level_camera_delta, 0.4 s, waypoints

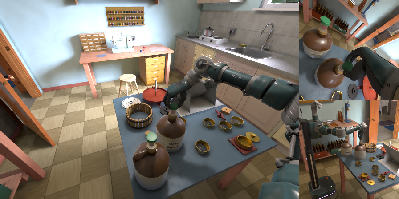R 118 390 472, -2 100 2, -100 -2 -7, 32, tips 15 21 124, 24 66 125, 6 69 125, -10 43 56, -22 41 51. Base. Camera 679, 0 60 80, 100 0 0

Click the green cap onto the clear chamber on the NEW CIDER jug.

R502520499499500499485t505542483i497480493m499479491r500499500l500500500 B500500500
